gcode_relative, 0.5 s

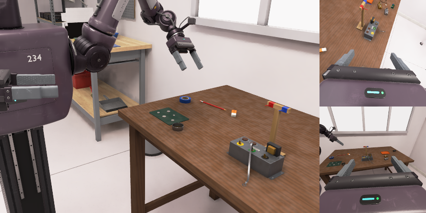R 367 -4 378, 29 95 -7, 95 -29 10, 110. L 171 589 289, 68 3 -73, 21 -96 16, 110. Camera 916 -171 555, -72 58 -38, 63 78 2

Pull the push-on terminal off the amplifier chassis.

T1 G91 G1 X0.4 Y-0.2 Z-0.1
T2 G91 G1 X62.3 Y-3.1 Z-36.3 A-1.2 B6.1 C14.3 S57.6
